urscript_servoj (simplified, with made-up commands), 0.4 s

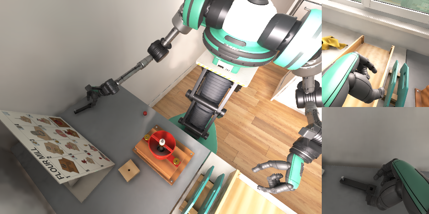R joints 17 27 -4 72 -19 -72 123, 519 -526 32, 51 -17 -84, -31 -95 0, 25, tips 15 19 124, 15 74 126, 7 43 74, -10 40 66, -22 39 60. L joints -19 34 22 129 44 -57 57, 441 314 222, 40 -58 -70, -82 -57 0, 24, tips 15 -20 124, 15 -74 125, 6 -43 74, -10 -40 66, -22 -39 60. Torso joints 367. Base. Camera 733 87 775, -48 -30 -82, -59 81 5
right: servoj([0.2942, 0.4708, -0.0712, 1.2635, -0.3286, -1.2653, 2.1538])
right: rq_move(189)
right: set_thumb([0.015, 0.019, 0.124])
right: set_index([0.015, 0.074, 0.126])
right: set_middle([0.007, 0.043, 0.074])
right: set_ring([-0.010, 0.040, 0.066])
right: set_little([-0.022, 0.039, 0.060])
left: servoj([-0.3330, 0.5901, 0.3889, 2.2522, 0.7647, -1.0020, 0.9987])
left: rq_move(192)
left: set_thumb([0.015, -0.020, 0.124])
left: set_index([0.015, -0.074, 0.125])
left: set_middle([0.006, -0.043, 0.074])
left: set_ring([-0.010, -0.040, 0.066])
left: set_little([-0.022, -0.039, 0.060])
set_torso([0.367])
set_base([0.000, 0.000, 0.0000])

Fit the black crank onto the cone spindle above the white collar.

right: servoj([0.3395, 0.4503, -0.0900, 1.1531, -0.3553, -1.2033, 2.1830])
right: set_thumb([0.016, 0.020, 0.124])
right: set_little([-0.021, 0.039, 0.060])
left: rq_move(191)
left: set_index([0.015, -0.073, 0.125])
left: set_middle([0.006, -0.044, 0.073])
left: set_little([-0.021, -0.039, 0.060])
set_base([0.000, 0.000, -0.0001])
